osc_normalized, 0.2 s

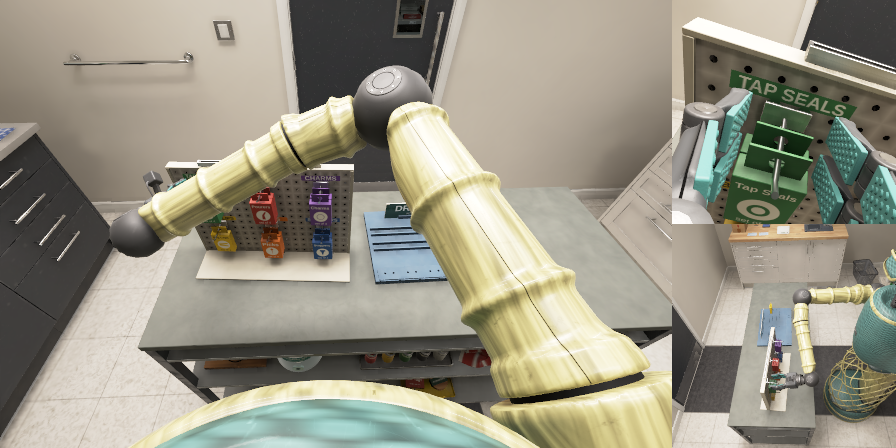R 694 367 309, 93 0 -36, 1 -100 1, 56. Base. Camera 130 3 796, 69 2 -73, 3 -100 0

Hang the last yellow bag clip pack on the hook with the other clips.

[-0.132, -0.007, 0.061, -0.002, 0.039, 0.000, 0.00, 0.000, 0.000, 0.000]
